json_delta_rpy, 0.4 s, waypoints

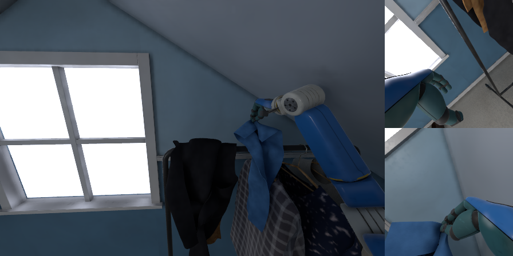R 698 -312 1601, 62 0 -79, 79 0 62, 0, tips 19 42 123, 22 53 126, 5 44 123. L 421 279 1025, 0 0 -100, -100 0 0, 57, tips 15 -11 124, 21 -83 125, 4 -83 125. Base. Head -3 14. Camera 147 -5 1704, 97 -5 -25, -5 -100 0

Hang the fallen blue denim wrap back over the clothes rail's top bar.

{"right": {"position": {"x": 53.7, "y": 0.3, "z": -98.1}, "rotation": {"roll": -0.2, "pitch": 23.9, "yaw": 0.0}, "thumb": {"thumb_x": 1.7, "thumb_y": 32.0, "thumb_z": -17.4}, "index": {"index_x": -3.5, "index_y": -26.5, "index_z": -13.8}, "middle": {"middle_x": 0.2, "middle_y": -7.3, "middle_z": -5.1}}, "left": {"position": {"x": 0.0, "y": 0.2, "z": 0.0}, "rotation": {"roll": -0.1, "pitch": 0.0, "yaw": 0.0}, "thumb": {"thumb_x": 0.1, "thumb_y": 0.7, "thumb_z": 0.0}, "index": {"index_x": 0.0, "index_y": 0.2, "index_z": 0.0}, "middle": {"middle_x": -0.1, "middle_y": -0.8, "middle_z": -0.1}}, "base": {"forward": -0.1, "left": 0.0, "turn_left": 0.0}}
